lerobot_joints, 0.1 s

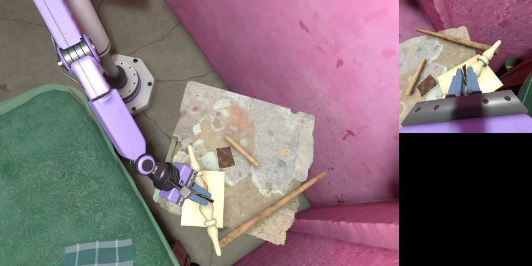R joints -29 -13 97 29 -113 -27 -90, 539 568 776, 17 72 -67, 97 -23 0, 12. Camera 591 559 1639, -25 -4 -97, -21 98 1
{"j1.pos": -29.0, "j2.pos": -12.9, "j3.pos": 96.9, "j4.pos": 29.4, "j5.pos": -112.9, "j6.pos": -27.5, "j7.pos": -89.8, "grip.pos": 13}

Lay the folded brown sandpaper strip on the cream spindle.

{"j1.pos": -29.0, "j2.pos": -13.0, "j3.pos": 96.9, "j4.pos": 29.4, "j5.pos": -112.9, "j6.pos": -27.5, "j7.pos": -89.8, "grip.pos": 35}
